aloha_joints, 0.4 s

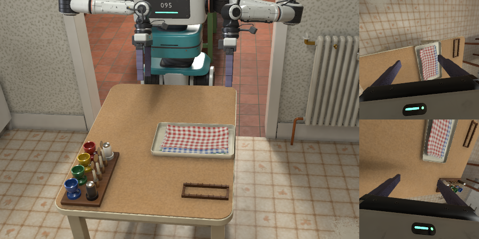R joints 107 25 -94 119 83 -86 3, 431 -51 197, 38 1 -93, 93 2 38, 128. L joints 87 69 -72 125 -101 91 -34, 452 290 196, 37 1 -93, 93 2 37, 128. Torso joints 365. Base. Camera 1868 350 1017, -80 -15 -58, -15 99 -5
[1.516, 1.196, -1.263, 2.184, -1.762, 1.583, -0.590, 1.00, 1.873, 0.437, -1.639, 2.070, 1.451, -1.504, 0.045, 1.00, 0.365, 0.000, 0.000, 0.000]

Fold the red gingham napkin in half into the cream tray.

done
